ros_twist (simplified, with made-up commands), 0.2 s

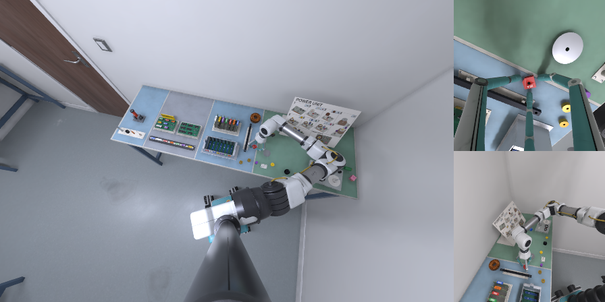R 409 -348 864, 5 9 -99, -83 56 1, 42, tips 0 -27 199, 24 14 199, -24 14 199. Base. Camera 35 -26 1927, 35 -9 -93, -27 -96 0

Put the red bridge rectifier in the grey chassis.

twist: {linear: {x: 0.000, y: 0.000, z: 0.000}, angular: {x: 0.00, y: 0.00, z: 0.00}}
gripper: {position: 0.033}
thumb: {thumb_x: 0.000, thumb_y: 0.012, thumb_z: 0.000}
index: {index_x: -0.011, index_y: -0.008, index_z: -0.001}
middle: {middle_x: 0.010, middle_y: -0.007, middle_z: 0.000}
cmd_vel: {linear: {x: 0.000, y: 0.000}, angular: {z: 0.00}}
